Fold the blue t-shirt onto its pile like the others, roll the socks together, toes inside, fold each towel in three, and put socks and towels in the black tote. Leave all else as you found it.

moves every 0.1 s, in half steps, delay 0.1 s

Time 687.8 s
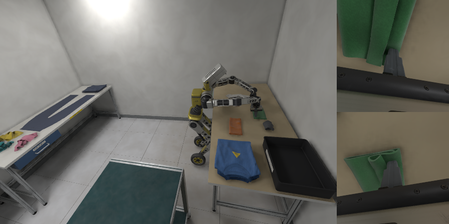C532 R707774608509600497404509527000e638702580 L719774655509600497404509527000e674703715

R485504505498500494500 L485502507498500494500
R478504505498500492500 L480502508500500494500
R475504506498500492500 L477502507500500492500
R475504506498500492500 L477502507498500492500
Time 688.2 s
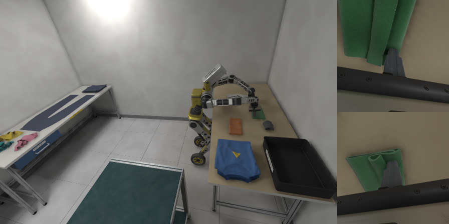C532 R703774609514599496405514527000e636699577 L716774657513599496405513527000e674700719

R475504508498500492500 L475502508498500492500
R475502506498500492500 L475502508498500492500
R473504506496500493500 L477502507497500490500
R473504506498500492500 L477500507497500490500
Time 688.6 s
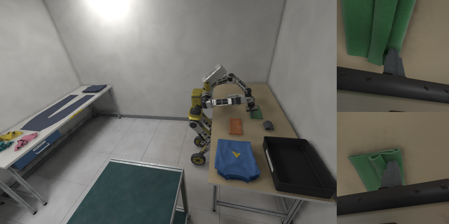C532 R698774610520598495406521527000e633695573 L711774658519598494406520527000e673698724

R475504508498500492500 L477500507500500492500
R475504506498500492500 L477502507498500492500
R475502506498500492500 L477502507498500492500
R473502508498500492500 L475500508498500492500e493484512
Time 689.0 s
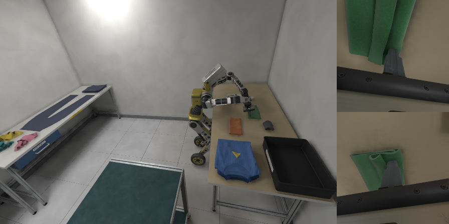C532 R693774612526596493407527526000e630691571 L706774660526596492408527526000e671695728

R475504508498500492500 L477500507498500492500
R476504505498500492500 L479500506498500492500
R484502503 L486502502
L494502500499500498500
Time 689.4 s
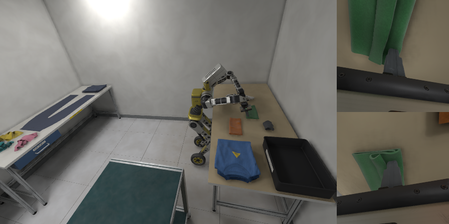C532 R688774613533594491409534526000e628689569 L701774661532594490409534526000e670692731

L500502500
hold
hold
R498502501500500500540 L500498500500500500540
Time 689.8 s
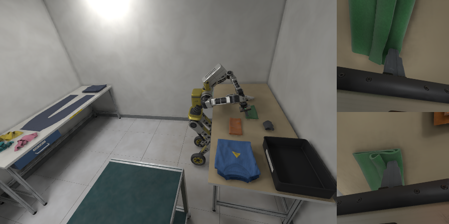C532 R687773613533594491410534526000e628688569 L700774661533594490410535526000e670692731

R498498501500500500540 L500496500500500500540
R498498499500500500531 L500494500500500500540
R498504499 L500498500
R498504499 L500500500
